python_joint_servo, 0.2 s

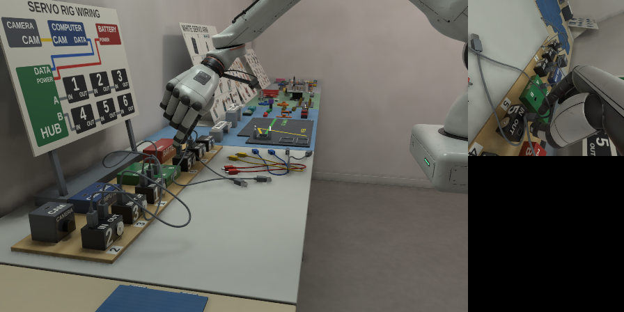R joints 13 44 84 -103 -63 45, 768 3 94, 47 3 -88, -1 100 3, 3, tips 30 45 177, 30 86 178, 8 53 98, -14 52 85, -30 52 79. Torso joints 584. Base. Camera 393 976 344, 22 -94 -28, -97 -23 1
arm.servo_j([0.226, 0.765, 1.468, -1.797, -1.093, 0.794])
arm.gripper.move(0.003)
arm.move_thumb(0.030, 0.045, 0.177)
arm.move_index(0.030, 0.086, 0.178)
arm.move_middle(0.008, 0.053, 0.098)
arm.move_ring(-0.014, 0.052, 0.085)
arm.move_little(-0.030, 0.052, 0.079)
torso.move(0.584)
base.move(0.000, 0.000, 0.000)

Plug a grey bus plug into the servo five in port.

arm.servo_j([0.232, 0.768, 1.461, -1.800, -1.100, 0.798])
arm.move_index(0.029, 0.087, 0.178)
arm.move_ring(-0.014, 0.051, 0.086)
arm.move_little(-0.029, 0.052, 0.079)
